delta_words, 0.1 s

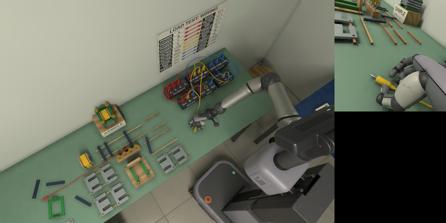R 183 1321 461, -14 87 -47, -97 -2 24, 10, tips 15 24 90, 15 56 91, 6 37 62, -8 34 55. Base. Camera 1329, 1 92 40, 100 -1 0

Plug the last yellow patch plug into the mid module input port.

R down 9 near 1 tipaway 0t500500500i500500500m500500500r500500500 B500500500
